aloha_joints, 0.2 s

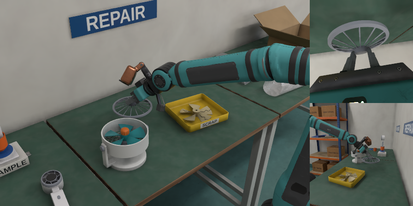R joints -19 -11 124 0 20 0, 649 201 909, 70 24 -68, -32 95 0, 34. Camera -307 732 1559, 71 -47 -52, -56 -83 0
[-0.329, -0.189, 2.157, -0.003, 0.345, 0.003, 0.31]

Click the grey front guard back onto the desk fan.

[-0.340, -0.226, 2.077, 0.009, 0.463, -0.013, 0.00]
